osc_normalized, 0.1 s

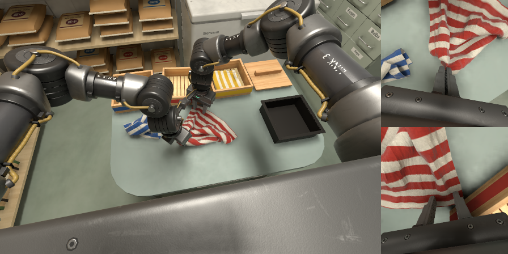R 559 -137 25, 0 0 -100, 65 76 0, 36. L 414 -28 67, 18 -19 -96, -75 -66 -1, 2. Camera 115 -12 673, 48 -9 -87, -18 -98 0

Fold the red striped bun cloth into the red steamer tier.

[-0.002, -0.004, -0.005, 0.000, 0.000, 0.000, 0.34, 0.000, 0.000, 0.000, 0.000, 0.000, 0.000, 0.99]
